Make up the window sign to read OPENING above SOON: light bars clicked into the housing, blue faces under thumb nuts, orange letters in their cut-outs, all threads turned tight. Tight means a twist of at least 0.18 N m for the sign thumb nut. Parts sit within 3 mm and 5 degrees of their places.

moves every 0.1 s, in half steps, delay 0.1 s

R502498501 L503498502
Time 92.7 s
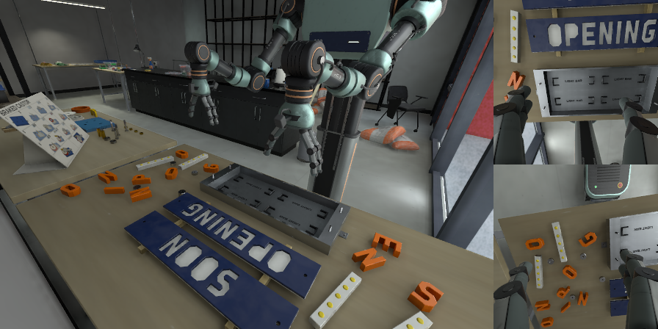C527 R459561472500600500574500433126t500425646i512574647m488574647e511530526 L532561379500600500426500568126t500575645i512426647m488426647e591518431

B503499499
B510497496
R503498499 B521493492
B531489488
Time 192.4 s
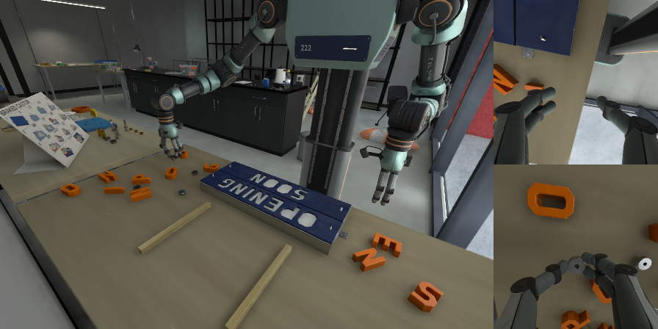C527 R424603473504600498590495457018t500482645i512516646m488517647e479524524 L604591387500600500548500588060t500539646i512462646m488462647e659536444

R584436472501468498500t500512496i500491497m500490497
R605466462498466499500t500513495m500489496
R613488458498468499500
R614496459501470498500
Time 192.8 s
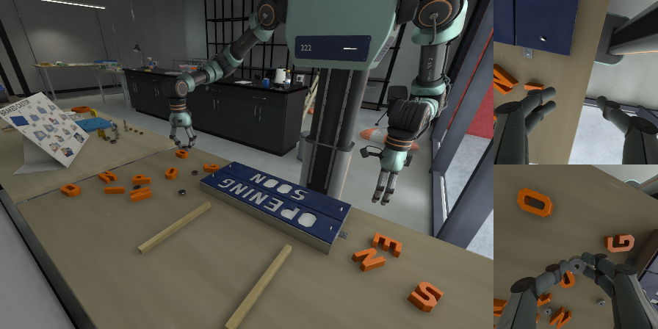C527 R442591467504600499598495480018t500482645i512516646m488517647e479516534 L604591387500600500548500588060t500539646i512462646m488462647e659536444

R615498457501468498500
R613498458500468500500
R614498459500468500500
R610500461500470500500
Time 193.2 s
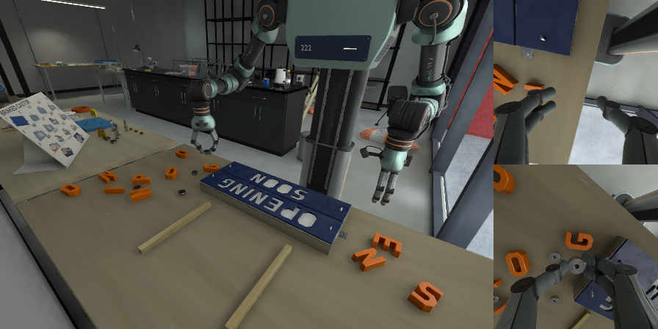C527 R470591456505600501600495507017t500482645i512516646m488517647e500534528 L604591387500600500548500588060t500539646i512462646m488462647e659536444

R605500462500472500500
R586504469501478498500
R552514480
R523518491
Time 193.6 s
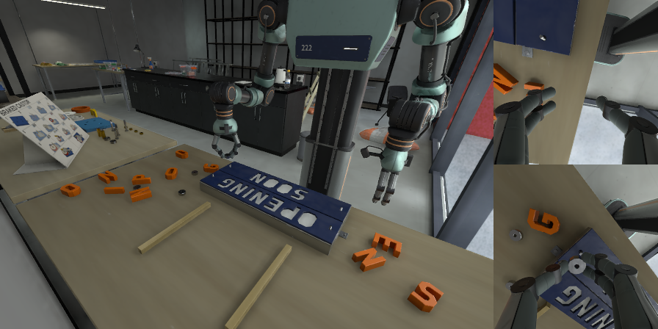C527 R488593450505600502597495522017t500482645i512516646m488517647e525545516 L605591387500600500548500588060t500539646i512462646m488462647e659536444

hold
hold
R499500502
hold
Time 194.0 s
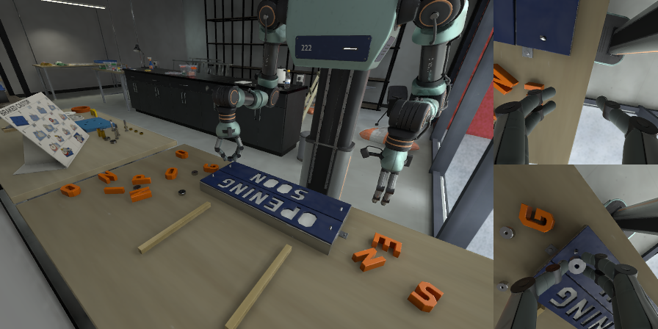C527 R488594450505600502597494522017t500482645i512516646m488517647e527545515 L604591387500600500548500588060t500539646i512462646m488462647e659536444

R502504504t500514495i500490496m500488496
R501516510
R500522514
R499518509
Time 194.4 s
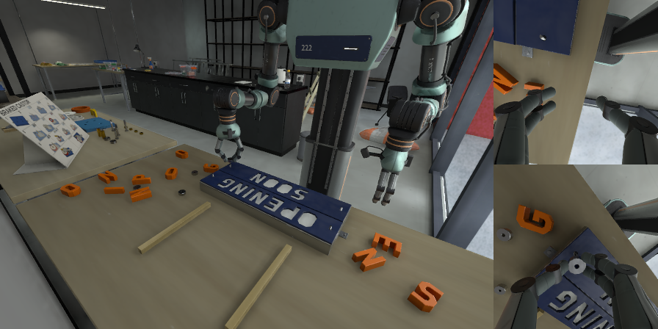C527 R489597451505600502597494522017t500482645i512516646m488517647e527545516 L605591387500600500548500588060t500539646i512462646m488462647e659536444

R499514504
R500512500
R500510500
R500510500
